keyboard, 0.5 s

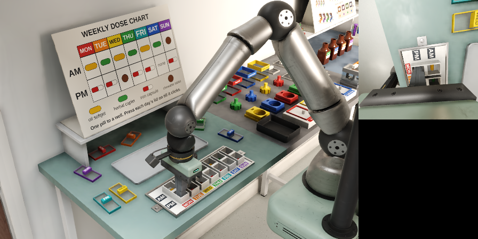R -1 741 867, 0 100 0, -66 0 75, 0. Base. Camera 1616, 0 51 86, 100 1 0

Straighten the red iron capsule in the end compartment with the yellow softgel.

> a1 f1 s1 q3
